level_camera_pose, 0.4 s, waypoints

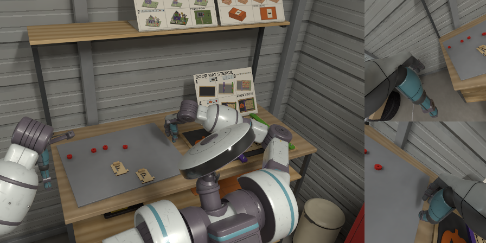R -2 937 1363, 0 100 5, -44 -5 90, 34, tips 21 30 153, 29 85 155, 6 85 154. L -430 718 796, -1 100 -1, 66 0 -75, 119, tips 21 14 152, 30 -130 154, 6 -130 154. Base. Camera 1021, 3 53 85, 100 -6 0
R499734591500600505456495590034t500500500i500500500m500500500 L392680449499600499566500425119t500500500i500500500m500500500 B500500500

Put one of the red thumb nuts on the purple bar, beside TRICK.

R463734587501600503457498590034 L392680449499600500566500425119
